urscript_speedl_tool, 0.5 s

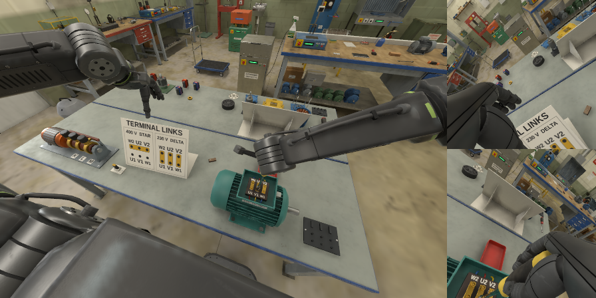R 137 409 271, -3 100 2, 56 0 83, 19, tips 17 23 104, 19 52 105, 4 57 105, -11 46 100, -23 50 92. L -219 276 412, 0 100 0, -12 0 -99, 81, tips 13 10 103, 18 -89 104, 3 -90 105, -11 -90 102, -24 -88 86. Base. Camera 802, 0 77 64, 100 0 0

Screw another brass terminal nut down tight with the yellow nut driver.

speedl(in_tool([-0.006, -0.004, -0.019, 0.07, 0.02, -1.60]), a=5) # right
rq_move(243) # right
set_thumb([0.000, 0.000, 0.000]) # right
set_index([0.000, 0.000, 0.000]) # right
set_middle([0.000, 0.000, 0.000]) # right
set_ring([0.000, 0.000, 0.000]) # right
set_little([0.000, 0.000, 0.000]) # right
speedl(in_tool([0.004, 0.002, -0.001, 0.00, 0.00, 0.00]), a=5) # left
rq_move(0) # left
set_thumb([0.000, 0.000, 0.000]) # left
set_index([0.000, 0.000, 0.000]) # left
set_middle([0.000, 0.000, 0.000]) # left
set_ring([0.000, 0.000, 0.000]) # left
set_little([0.000, 0.000, 0.000]) # left
set_base([0.000, 0.000, 0.000])
